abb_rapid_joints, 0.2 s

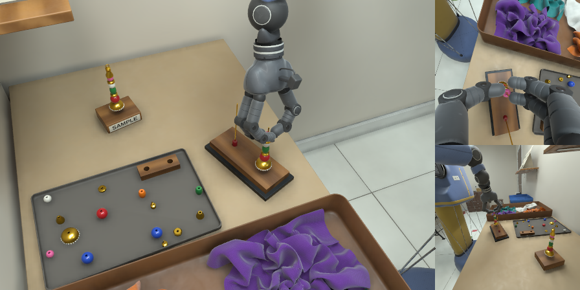R joints 94 66 -98 123 -67 12 124, 609 -273 150, -3 39 -92, 91 39 14, 5, tips 0 -15 159, 15 10 159, -15 14 160. Torso joints 704. Base. Camera 807 324 820, -9 -66 -75, -99 13 1
MoveAbsJ [93.9,65.7,-98.1,122.8,-66.8,12.3,124.2], vmax, fine, tool0;
g_MoveTo 4.6;
Set_thumb [0.0,-15.4,159.0];
Set_index [15.2,9.9,159.4];
Set_middle [-15.2,13.6,160.0];
Set_torso [704.0];
Set_base [0.0,0.0,0.0];

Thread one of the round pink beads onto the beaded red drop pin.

MoveAbsJ [94.8,65.6,-99.8,122.8,-65.8,12.1,124.2], vmax, fine, tool0;
g_MoveTo 1.2;
Set_thumb [0.0,-13.1,157.8];
Set_index [15.2,10.3,159.3];
Set_middle [-15.2,10.8,159.0];
Set_torso [702.7];
Set_base [-0.1,0.0,0.0];
